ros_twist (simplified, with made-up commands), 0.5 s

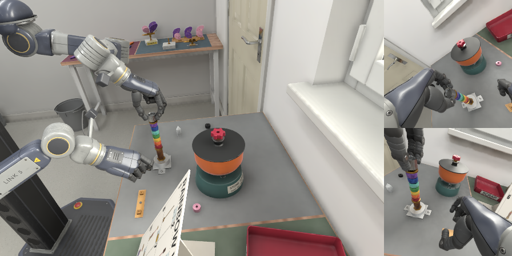R 504 -79 94, 1 37 -93, 100 -1 1, 29, tips 16 17 107, 16 78 108, 6 44 74, -10 40 66, -22 39 60. L 539 42 209, 0 0 -100, -95 -30 0, 22, tips 15 -28 125, 24 -65 126, 7 -66 125, -10 -40 66, -22 -39 59. Base. Camera 769 -540 585, -15 80 -58, 99 12 -8

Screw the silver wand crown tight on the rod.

right_twist: {linear: {x: 0.000, y: 0.000, z: 0.000}, angular: {x: 0.00, y: 0.00, z: 0.00}}
right_gripper: {position: 0.029}
right_thumb: {thumb_x: 0.000, thumb_y: 0.000, thumb_z: 0.000}
right_index: {index_x: 0.000, index_y: 0.000, index_z: 0.000}
right_middle: {middle_x: 0.000, middle_y: 0.000, middle_z: 0.000}
right_ring: {ring_x: 0.000, ring_y: 0.000, ring_z: 0.000}
right_little: {little_x: 0.000, little_y: 0.000, little_z: 0.000}
left_twist: {linear: {x: 0.000, y: 0.001, z: -0.001}, angular: {x: 0.01, y: 0.01, z: -0.99}}
left_gripper: {position: 0.004}
left_thumb: {thumb_x: 0.005, thumb_y: -0.040, thumb_z: -0.014}
left_index: {index_x: -0.004, index_y: 0.019, index_z: -0.006}
left_middle: {middle_x: -0.002, middle_y: 0.017, middle_z: -0.007}
left_ring: {ring_x: 0.000, ring_y: 0.000, ring_z: -0.009}
left_little: {little_x: 0.002, little_y: -0.002, little_z: -0.009}
cmd_vel: {linear: {x: 0.000, y: 0.000}, angular: {z: 0.000}}
